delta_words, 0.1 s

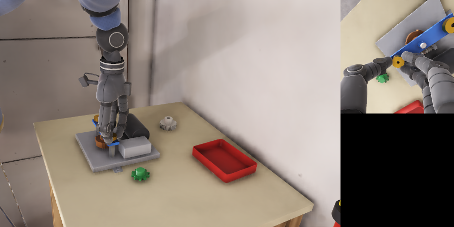R -126 430 754, -1 100 0, 21 0 98, 17, tips 0 -21 176, 15 18 177, -15 18 178. Camera 1371, 3 43 90, 100 -8 0

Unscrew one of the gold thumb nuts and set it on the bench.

R right 1 up 1 ccw 23 close 15t500513495i500492497m500491497
